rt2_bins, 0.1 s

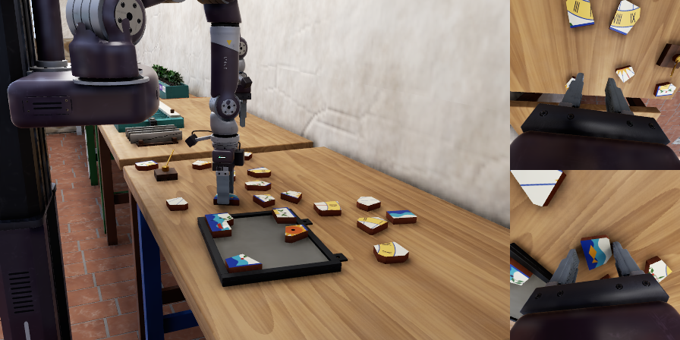R 310 30 23, 0 -1 -100, 35 94 -1, 64. L 399 335 141, 0 -1 -100, -100 -2 0, 41. Base. Camera 84 -1089 431, 25 92 -29, 97 -26 1

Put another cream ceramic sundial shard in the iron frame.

0 128 128 129 128 128 128 81 128 128 128 128 128 128 143 128 128 128
